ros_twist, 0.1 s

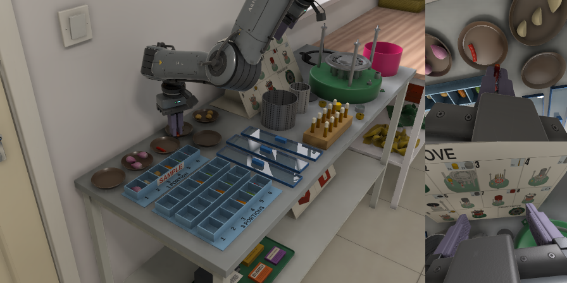R 349 -278 255, 48 -7 -87, 8 -99 12, 94. L 411 246 68, 0 0 -100, -40 -92 0, 9. Base. Camera -356 1075 739, 51 -67 -53, -80 -60 0

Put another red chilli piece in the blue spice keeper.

right_twist: {linear: {x: 0.000, y: 0.000, z: 0.000}, angular: {x: 0.00, y: 0.00, z: 0.00}}
right_gripper: {position: 0.094}
left_twist: {linear: {x: -0.160, y: 0.002, z: -0.005}, angular: {x: 0.02, y: -0.05, z: -1.81}}
left_gripper: {position: 0.009}
cmd_vel: {linear: {x: 0.000, y: 0.000}, angular: {z: 0.00}}
